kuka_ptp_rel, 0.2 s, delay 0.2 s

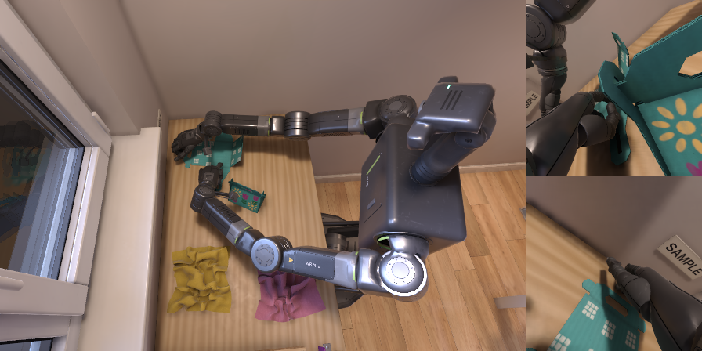R joints 56 7 -23 37 26 -49 -6, 705 -185 800, 5 1 -100, 98 21 5, 0, tips 65 96 80, 23 80 105, 4 85 111, -13 79 105, -32 69 91. L joints 62 -1 -68 33 106 -49 -72, 572 -96 792, 4 -25 -97, -17 95 -25, 0, tips 33 -78 94, 29 -110 121, 5 -40 64, -10 -38 58, -22 -38 55. Torso joints 309. Base. Camera 329 373 1861, 5 -44 -90, -98 -19 3

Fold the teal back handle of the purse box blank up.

R: PTP_REL {A1 -0.95, A2 0.91, A3 0.08, A4 4.06, A5 -0.39, A6 -2.69, A7 1.23}
R: SET_middle({middle_x 0.5, middle_y -1.3, middle_z -0.7})
L: PTP_REL {A1 -0.01, A2 0.04, A3 -0.01, A4 0.07, A5 -0.01, A6 0.01, A7 0.03}
L: SET_index({index_x -0.2, index_y 1.0, index_z -0.2})
